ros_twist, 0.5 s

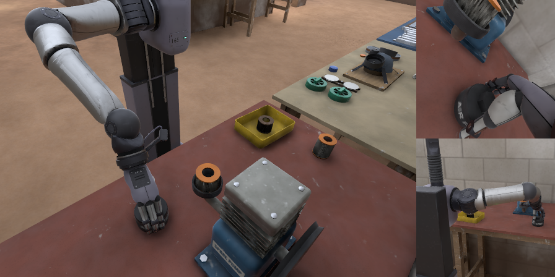R 545 -423 37, 0 0 -100, 96 -28 0, 81, tips 12 -11 103, 18 88 105, 3 90 105, -11 90 102. Camera 841 -561 532, -52 54 -66, 69 72 5

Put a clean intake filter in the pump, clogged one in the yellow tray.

twist: {linear: {x: 0.000, y: 0.000, z: 0.000}, angular: {x: 0.00, y: 0.00, z: 0.00}}
gripper: {position: 0.075}
thumb: {thumb_x: 0.000, thumb_y: 0.013, thumb_z: 0.002}
index: {index_x: 0.000, index_y: -0.013, index_z: 0.000}
middle: {middle_x: 0.000, middle_y: -0.013, middle_z: -0.001}
ring: {ring_x: 0.000, ring_y: -0.010, ring_z: 0.001}
